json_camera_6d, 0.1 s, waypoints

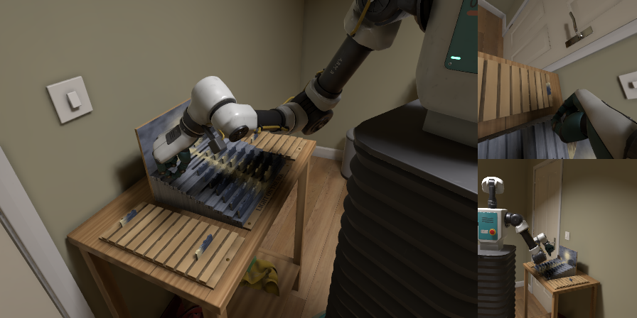R -152 37 702, -3 63 77, -95 22 -21, 0, tips 16 45 121, 17 54 123, 6 43 71, -10 40 63, -21 39 57. Base. Camera 1354, -6 -85 -52
{"arm": {"position": [-0.152, 0.037, 0.702], "rotation": [0.308, 0.742, -0.595, -0.951, 0.223, -0.214], "gripper": 0.000, "thumb": [0.016, 0.045, 0.121], "index": [0.017, 0.054, 0.123], "middle": [0.006, 0.043, 0.071], "ring": [-0.010, 0.040, 0.063], "little": [-0.021, 0.039, 0.057]}, "base": [0.000, 0.000, 0.000]}

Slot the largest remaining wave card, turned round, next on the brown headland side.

{"arm": {"position": [-0.135, 0.068, 0.678], "rotation": [0.747, 0.519, -0.416, -0.665, 0.580, -0.470], "gripper": 0.005, "thumb": [0.015, 0.033, 0.125], "index": [0.016, 0.062, 0.126], "middle": [0.006, 0.043, 0.073], "ring": [-0.010, 0.040, 0.065], "little": [-0.021, 0.039, 0.059]}, "base": [0.000, 0.000, 0.000]}
